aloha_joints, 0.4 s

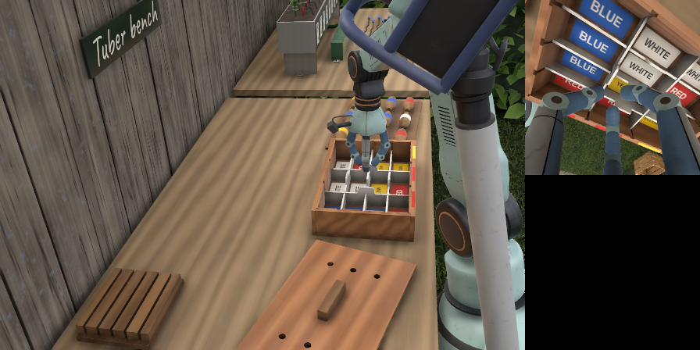R joints 46 -4 120 11 57 27, 242 -240 135, 0 2 -100, 19 -98 -2, 23, tips 0 -20 146, 17 10 146, -17 10 146. Torso joints 156. Base. Camera -81 975 846, 39 -77 -50, -91 -40 -9
[0.809, -0.066, 2.102, 0.187, 0.990, 0.477, 0.16, 0.000, -0.020, 0.146, 0.017, 0.010, 0.146, -0.017, 0.010, 0.146, 0.156, 0.000, 0.000, 0.000]

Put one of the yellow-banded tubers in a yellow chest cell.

[0.810, -0.067, 2.103, 0.188, 0.990, 0.475, 0.17, 0.000, -0.020, 0.146, 0.017, 0.009, 0.146, -0.017, 0.010, 0.146, 0.156, -0.001, -0.009, 0.000]
